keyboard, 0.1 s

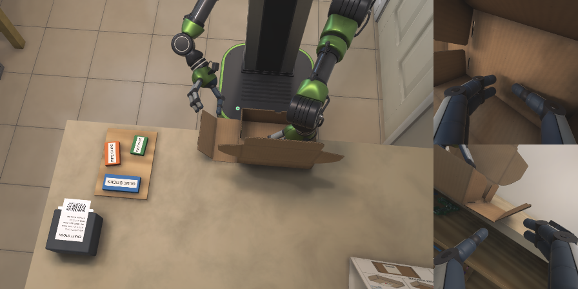R -47 1179 599, 12 -1 -99, -80 -59 -9, 60, tips 0 -39 145, 12 38 146, -12 38 147. L 165 1169 455, -46 89 -9, 87 46 16, 25, tips 0 18 143, 12 -24 146, -12 -23 146. Base. Camera 1193, -2 93 37, 100 2 0

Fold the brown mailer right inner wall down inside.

R> s2 L> f1 z13 thumb 0 1 0
